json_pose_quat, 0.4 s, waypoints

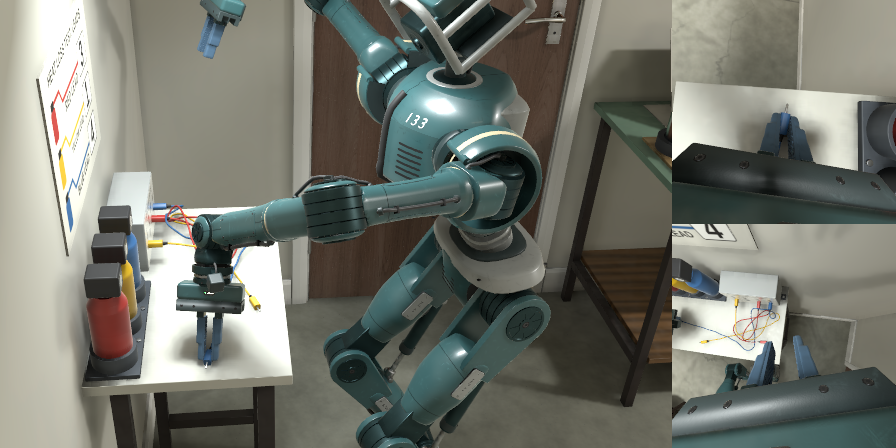R 431 -341 360, 38 7 -92, 17 -98 0, 27. L 526 195 16, 16 46 -87, 95 -32 1, 12. Base. Camera 645 1280 966, -25 -81 -53, -96 28 3
{"right": {"position": [0.431, -0.341, 0.360], "rotation": [0.017, -0.977, -0.086, -0.196], "gripper": 0.027}, "left": {"position": [0.526, 0.195, 0.016], "rotation": [0.145, -0.785, -0.566, -0.208], "gripper": 0.012}, "base": [0.000, 0.000, 0.000]}

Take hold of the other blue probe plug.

{"left": {"position": [0.527, 0.177, 0.070], "rotation": [0.124, -0.834, -0.491, -0.221], "gripper": 0.000}}
